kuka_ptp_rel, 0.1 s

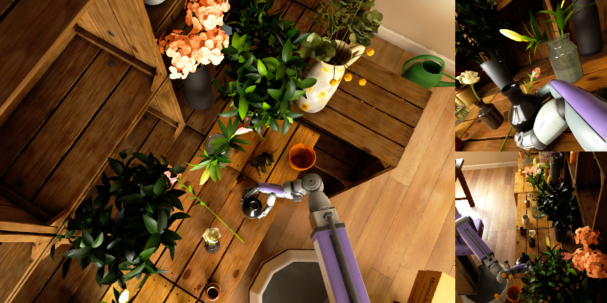R joints 49 77 37 71 -85 -28, 520 -217 77, 16 89 -43, 99 -17 0, 64, tips 15 7 123, 20 86 123, 3 86 123, -13 85 120, -28 81 107. Torso joints 667. Camera 531 -53 1344, 13 -23 -97, -86 -51 1

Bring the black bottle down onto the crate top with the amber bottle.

GRIP(49.1)
SET_thumb({thumb_x -1.0, thumb_y -10.4, thumb_z 5.5})
SET_index({index_x 0.1, index_y 7.0, index_z 1.5})
SET_middle({middle_x -1.1, middle_y 3.6, middle_z 0.0})
SET_ring({ring_x 0.1, ring_y 1.0, ring_z 0.3})
